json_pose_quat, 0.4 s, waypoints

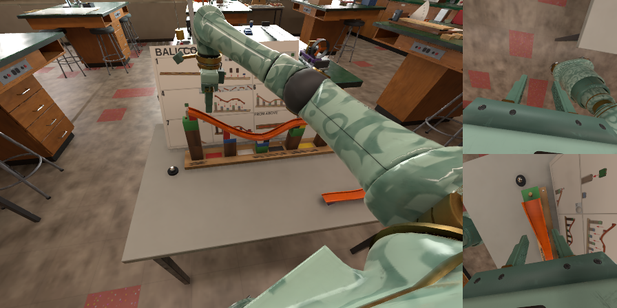R 645 -229 1026, 4 9 -99, 93 -36 0, 47. L 396 333 961, 1 -1 -100, -43 -90 0, 50. Base. Head -29 46. Camera 153 -39 1331, 60 -34 -72, -49 -87 0
{"right": {"position": [0.645, -0.229, 1.026], "rotation": [0.028, -0.824, -0.565, -0.043], "gripper": 0.047}, "left": {"position": [0.396, 0.333, 0.961], "rotation": [0.002, 0.976, -0.219, 0.005], "gripper": 0.050}, "base": [0.000, 0.000, 0.000], "head": [-0.514, 0.806]}

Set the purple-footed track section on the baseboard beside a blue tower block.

{"left": {"position": [0.396, 0.334, 0.961]}, "base": [-0.004, -0.011, 0.000]}
